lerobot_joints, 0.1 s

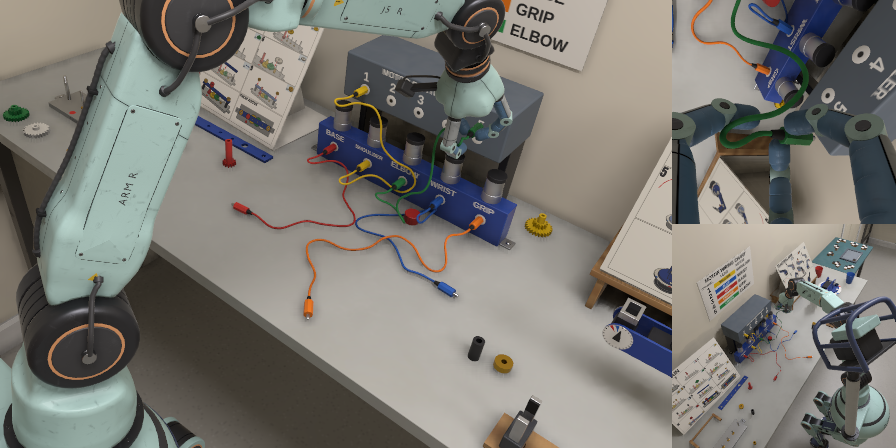R joints 23 8 83 17 53 -30, 554 -178 240, 45 -2 -89, 89 1 45, 21, tips 0 -29 138, 12 2 138, -13 3 137. Torso joints 118. Base. Camera -253 -500 729, 63 44 -64, 62 -78 8
{"j1.pos": 23.5, "j2.pos": 8.2, "j3.pos": 83.2, "j4.pos": 17.0, "j5.pos": 53.3, "j6.pos": -29.6, "grip.pos": 15, "thumb_x.pos": 0.0, "thumb_y.pos": -29.5, "thumb_z.pos": 138.4, "index_x.pos": 12.2, "index_y.pos": 1.9, "index_z.pos": 137.8, "middle_x.pos": -13.3, "middle_y.pos": 3.3, "middle_z.pos": 137.3, "t1.pos": 117.7, "forward.pos": 0.0, "left.pos": 0.0, "turn_left.pos": 0.0}

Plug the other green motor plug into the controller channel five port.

{"j1.pos": 23.5, "j2.pos": 8.8, "j3.pos": 82.2, "j4.pos": 18.0, "j5.pos": 53.6, "j6.pos": -30.8, "grip.pos": 4, "thumb_x.pos": 0.0, "thumb_y.pos": -28.6, "thumb_z.pos": 137.7, "index_x.pos": 2.2, "index_y.pos": 1.4, "index_z.pos": 132.4, "middle_x.pos": -4.3, "middle_y.pos": 2.0, "middle_z.pos": 132.5, "t1.pos": 117.8, "forward.pos": 0.0, "left.pos": 0.0, "turn_left.pos": 0.0}
